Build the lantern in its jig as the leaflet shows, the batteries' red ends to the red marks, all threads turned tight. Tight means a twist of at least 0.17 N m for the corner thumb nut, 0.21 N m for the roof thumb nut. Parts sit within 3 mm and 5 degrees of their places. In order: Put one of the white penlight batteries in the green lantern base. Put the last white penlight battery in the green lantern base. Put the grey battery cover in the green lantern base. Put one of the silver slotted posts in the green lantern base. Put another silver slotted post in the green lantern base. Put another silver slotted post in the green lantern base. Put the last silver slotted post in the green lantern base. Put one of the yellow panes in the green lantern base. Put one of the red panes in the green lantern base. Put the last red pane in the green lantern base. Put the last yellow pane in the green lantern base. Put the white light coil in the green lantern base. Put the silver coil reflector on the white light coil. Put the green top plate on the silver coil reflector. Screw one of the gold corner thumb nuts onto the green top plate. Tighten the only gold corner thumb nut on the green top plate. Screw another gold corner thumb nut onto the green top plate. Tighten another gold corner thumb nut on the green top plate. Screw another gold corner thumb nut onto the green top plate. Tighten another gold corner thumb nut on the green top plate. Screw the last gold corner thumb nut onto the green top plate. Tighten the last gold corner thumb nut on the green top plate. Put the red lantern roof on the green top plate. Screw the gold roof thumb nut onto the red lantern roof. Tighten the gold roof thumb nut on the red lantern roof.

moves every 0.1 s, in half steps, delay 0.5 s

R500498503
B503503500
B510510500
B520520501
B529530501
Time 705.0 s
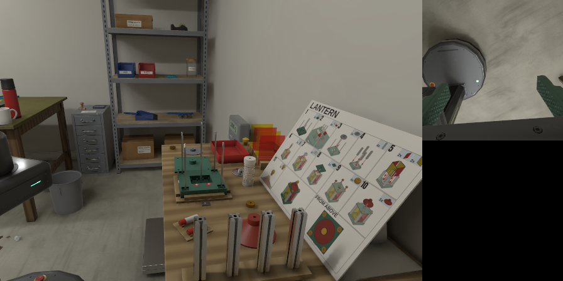C519 R382527317500600500474500403110e357436400

B536537502
B541541502
B542543502
B541542501
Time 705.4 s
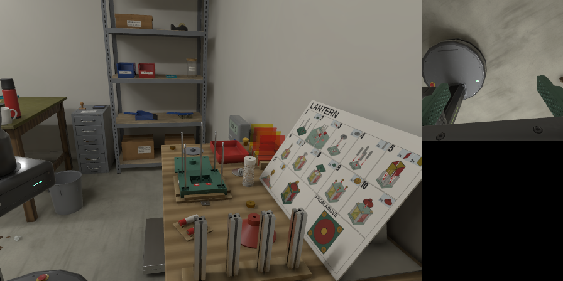C519 R385527319500600500474500403110e359436402

B537538501
R497500500 B531531501
B523523501
B514514501
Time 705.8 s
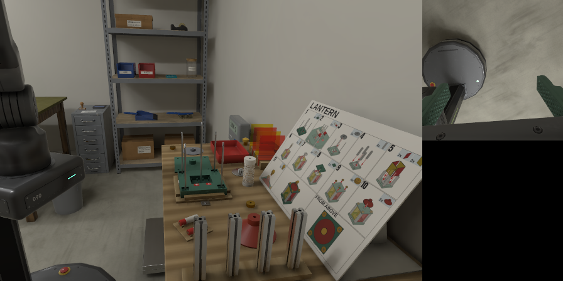C519 R407527332500600500475500403110e377436413

hold
hold
hold
hold
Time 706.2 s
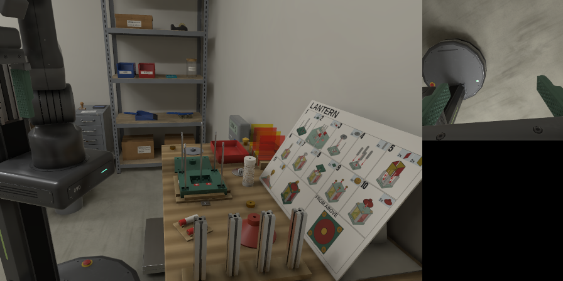C519 R426527344500600500475500403110e398436425

hold
hold
hold
R518514515500506500460
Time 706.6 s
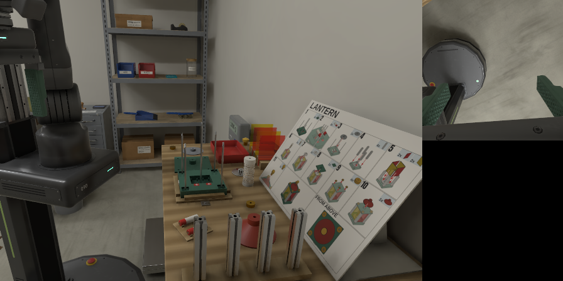C519 R428527345500600500475500403110e402436428

R540534534500514500460
R561550549500522500460
R575560560500526500500
R582568565500528500500
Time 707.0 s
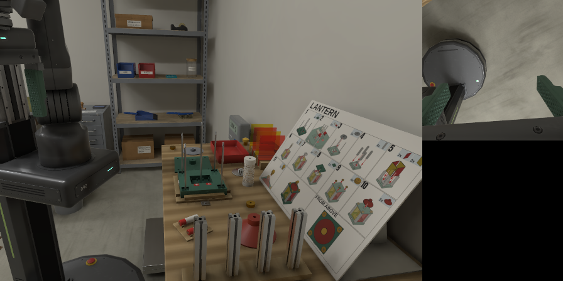C519 R428528345500600500475500403110e402436427

R582570565499528499477
R581568566499528499500
R581568566501530499500
R582568565501530499500
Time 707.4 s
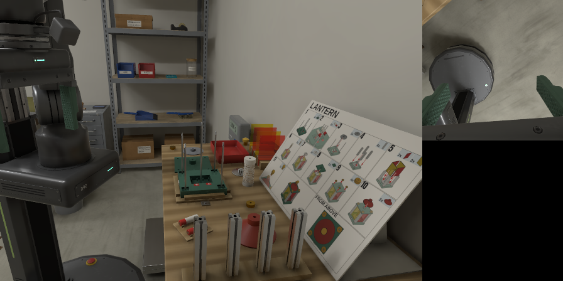C519 R439536353500600500463500407098e404436428

R582568565500528497500
R582568565500528497500
R581568563500528500500
R575562558500526500500
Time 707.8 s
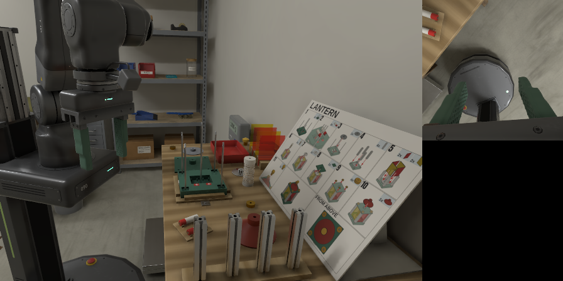C519 R457552367499600500444499417064e413438428

R564552549500522497500
R545538537500516497500
R528524525501512499500
R513510513
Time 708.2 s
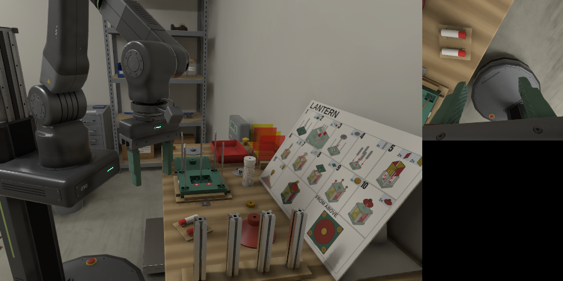C519 R475567381499600500427499431064e427442427

R504502504
R500498500
hold
hold
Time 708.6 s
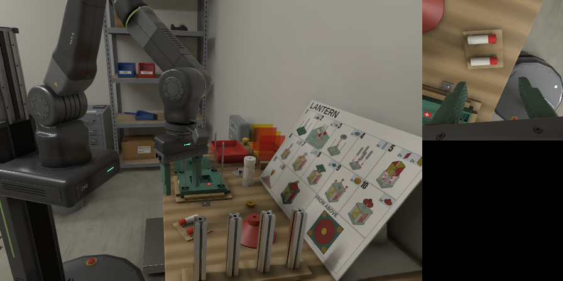C519 R488578391499600500417499444064e441449429

hold
hold
hold
R496498501
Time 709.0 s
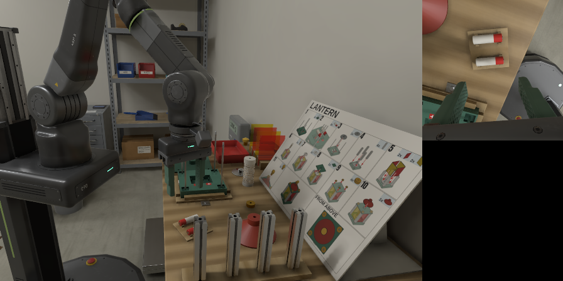C519 R489578392500600500417500444064e442449429

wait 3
R501518507499500499500
R503536511
R501538510
R499530504
R497516503
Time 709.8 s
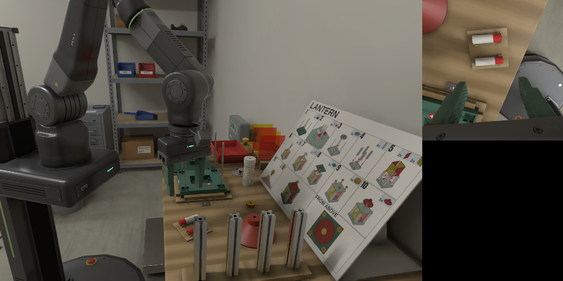C519 R488578392500600500417500444064e442449429

hold
hold
hold
R500520500
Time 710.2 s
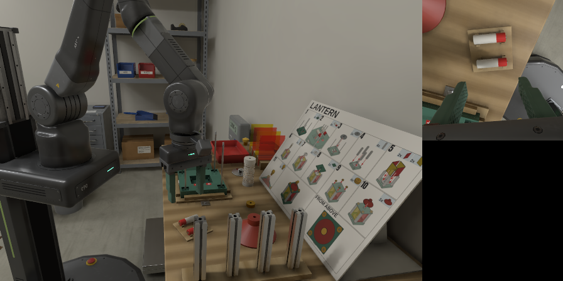C519 R489584393500600500417500444064e446451428

R499540501499502501500
R499542501
R499530501500500500500
R499516501
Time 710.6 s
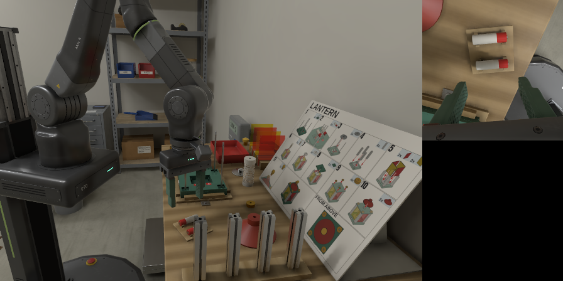C519 R489587393500600500417500444064e447452427

hold
hold
R499498501500500500480
hold
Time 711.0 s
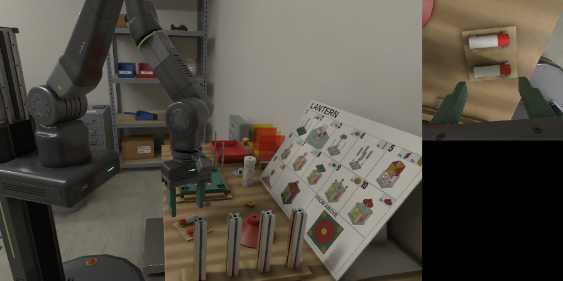C519 R489594393499600499417499445064e452456426

hold
hold
R497500500
hold
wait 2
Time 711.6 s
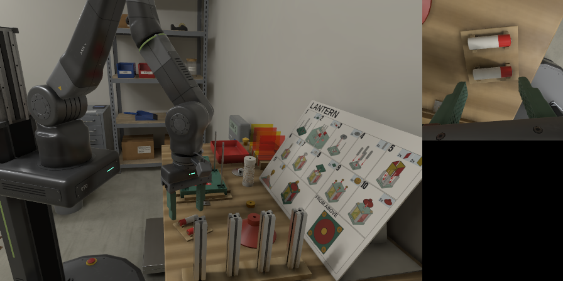C519 R489596394500600500417499445064e453457425

hold
hold
hold
R499498501500500500520
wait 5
R500488500
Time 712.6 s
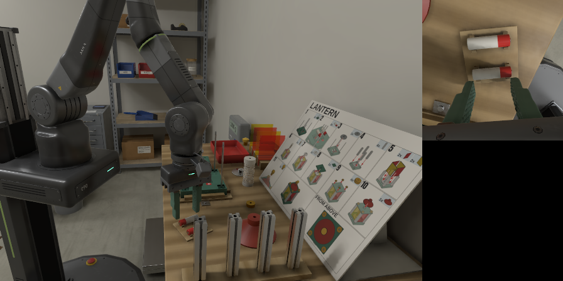C519 R489596393499600500417499445044e454458425

R499468501
R499456501
R499460501
R499474501
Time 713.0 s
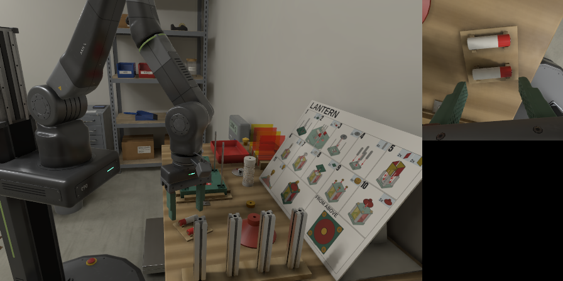C519 R489596393499600500417499445064e453457425

R499488501
hold
hold
R497520500
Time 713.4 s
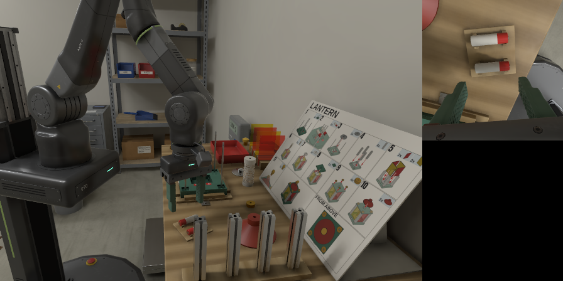C519 R489589394500600500417499445064e450454427

R497540500
R499542501
R499530501
R499514501
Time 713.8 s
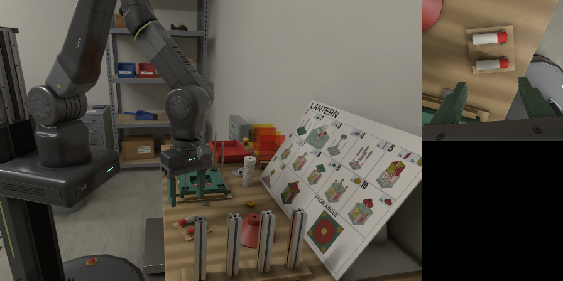C519 R489587394499600500417499445064e448453428

R499504501
hold
R499498501501500499480
hold
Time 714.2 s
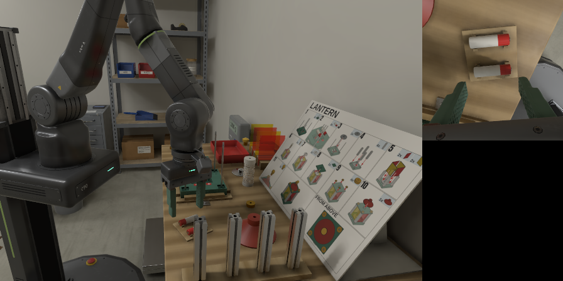C519 R489594394499600500417499445064e452456426

R499500499
hold
hold
hold
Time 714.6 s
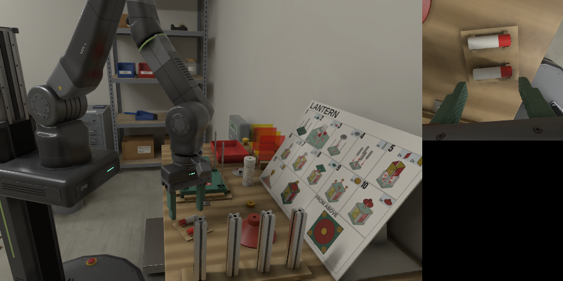C519 R489596394500600500417500445064e453457425

hold
hold
hold
R499498501500500500520
hold
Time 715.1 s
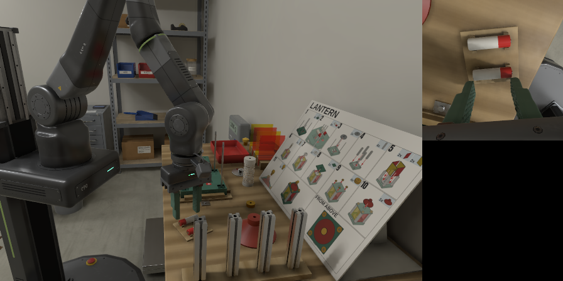C519 R489596393500600500417500445044e453458425

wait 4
R499488501
R499468501
R499456501
R499460501
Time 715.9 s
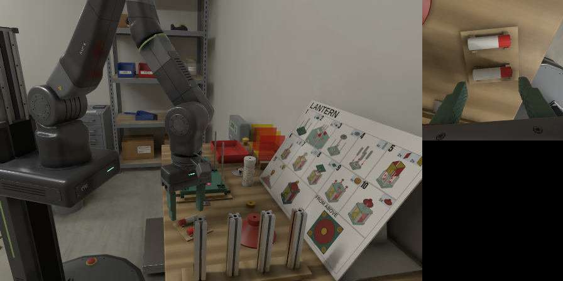C519 R489596393500600500417500445064e453458425

R499474501
R499488501
hold
hold
R497520500
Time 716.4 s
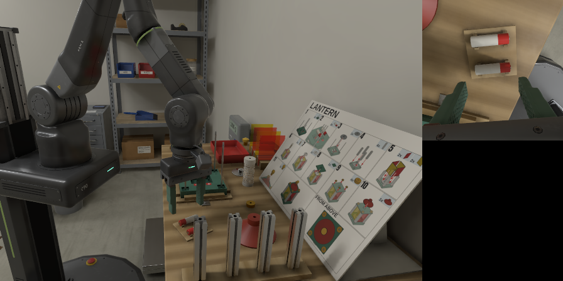C519 R489590394500600500417500445064e450454426

R497538500497500500500
R497542500
R499532501
R497516500
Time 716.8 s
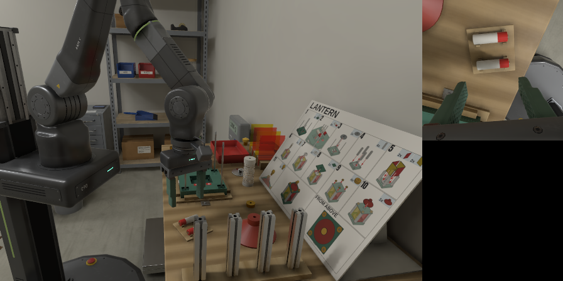C519 R489587394500600500417500445064e447453427

hold
hold
R499498501500500500480
hold
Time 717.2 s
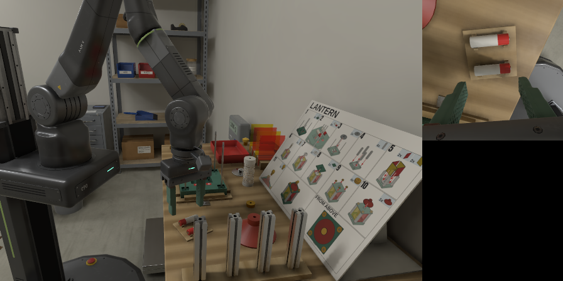C519 R489593394500600499417499445064e452456426

R500500500
hold
hold
hold
